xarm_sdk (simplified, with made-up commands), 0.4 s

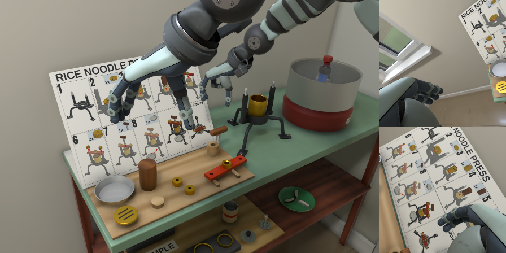R 551 -465 184, -1 0 -100, 97 -23 -1, 56, tips 13 5 105, 20 74 106, 5 73 105, -8 34 56. L 538 -46 355, 0 0 -100, -100 0 0, 81, tips 13 10 103, 18 -89 104, 3 -89 105, -11 -90 102. Base. Camera 368 321 582, 26 -81 -52, -95 -32 2
right.set_servo_cartesian([551.0, -464.9, 184.3, -179.4, 0.0, 76.5])
right.set_gripper_position(590)
right.move_thumb(12.6, 4.9, 104.6)
right.move_index(20.0, 73.6, 105.7)
right.move_middle(5.4, 73.4, 105.2)
right.move_ring(-8.4, 33.8, 56.0)
left.set_servo_cartesian([537.6, -45.8, 354.8, 179.9, 0.2, -90.0])
left.set_gripper_position(850)
left.move_thumb(12.6, 10.3, 103.3)
left.move_index(17.8, -89.0, 104.3)
left.move_middle(3.4, -89.5, 105.3)
left.move_ring(-10.6, -90.1, 102.1)
base.move(0.0, 0.0, 0.0)

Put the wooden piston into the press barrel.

right.set_servo_cartesian([603.8, -379.6, 151.7, -180.0, -0.1, 87.3])
right.set_gripper_position(589)
right.move_thumb(12.6, 4.9, 103.8)
right.move_index(20.0, 73.4, 105.7)
right.move_middle(5.5, 73.3, 105.3)
right.move_ring(-8.4, 34.5, 55.7)
left.set_servo_cartesian([537.9, -45.8, 354.8, 180.0, 0.1, -90.0])
